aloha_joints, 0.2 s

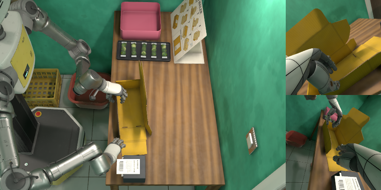R joints 41 79 -60 112 104 -38 -41, 549 -340 900, 2 5 -100, 39 92 5, 36, tips 26 87 117, 28 139 120, 6 140 131, -15 123 130. L joints 34 10 -60 110 -6 -105 73, 549 -31 914, 9 1 -100, -99 -10 -9, 29, tips 15 -28 134, 25 -74 135, 7 -73 135, -11 -74 131. Torso joints 784. Base. Camera 668 -899 2418, 1 52 -85, 100 4 4
[0.601, 0.180, -1.042, 1.927, -0.106, -1.827, 1.270, 0.28, 0.015, -0.028, 0.134, 0.025, -0.074, 0.135, 0.007, -0.073, 0.135, -0.011, -0.074, 0.131, 0.718, 1.384, -1.054, 1.946, 1.809, -0.656, -0.710, 0.35, 0.026, 0.087, 0.117, 0.028, 0.139, 0.120, 0.006, 0.140, 0.131, -0.015, 0.123, 0.130, 0.784, 0.000, 0.000, 0.000]

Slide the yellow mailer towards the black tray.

[0.601, 0.180, -1.042, 1.927, -0.106, -1.827, 1.270, 0.28, 0.014, -0.028, 0.134, 0.025, -0.073, 0.135, 0.007, -0.073, 0.135, -0.011, -0.074, 0.131, 0.719, 1.385, -1.055, 1.947, 1.807, -0.655, -0.708, 0.37, 0.030, 0.103, 0.102, 0.028, 0.153, 0.107, 0.005, 0.163, 0.114, -0.019, 0.155, 0.107, 0.784, 0.000, 0.000, 0.000]
